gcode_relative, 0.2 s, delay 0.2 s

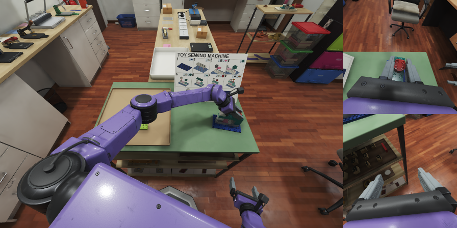R 334 -259 720, 82 0 -57, 0 -100 0, 94. L 627 -147 883, 15 -79 -60, -98 -19 0, 30. Base. Head 23 54. Camera 114 29 1433, 55 23 -80, 39 -92 0

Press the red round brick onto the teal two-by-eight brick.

T2 G91 G1 X0.0 Y0.0 Z0.0 A-0.1 B-0.1 C-0.2 S42.2
